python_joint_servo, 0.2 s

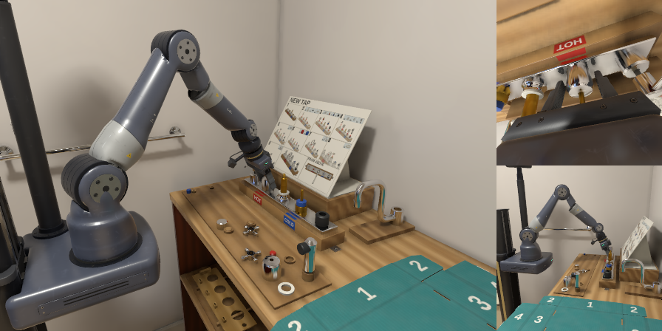R joints -16 46 85 -15 26 28, 612 137 77, 42 1 -91, -1 100 0, 59. Torso joints 550. Base. Camera 51 -730 510, 46 82 -34, 87 -49 -1
arm.servo_j([-0.287, 0.797, 1.479, -0.263, 0.456, 0.489])
arm.gripper.move(0.059)
torso.move(0.550)
base.move(0.000, 0.000, 0.000)

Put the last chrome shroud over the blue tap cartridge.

arm.servo_j([-0.287, 0.757, 1.503, -0.254, 0.470, 0.480])
